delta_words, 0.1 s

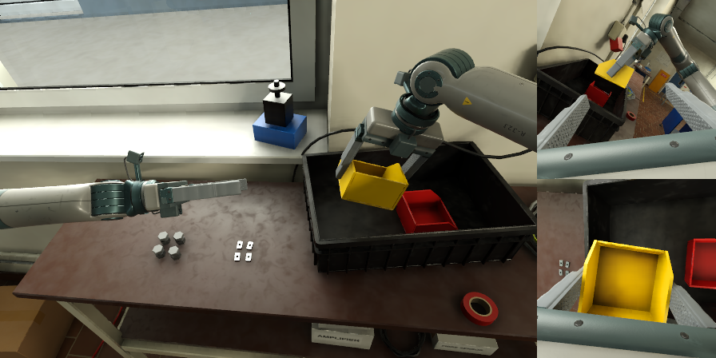R 168 480 495, -27 95 18, 95 29 -11, 110. L -101 435 449, 100 0 6, 5 -67 -74, 128. Camera 684, -6 68 73, 100 9 0

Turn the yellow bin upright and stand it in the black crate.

R right 9 down 12 away 4 tipaway 5 ccw 4 tipright 11 close 8 L right 0
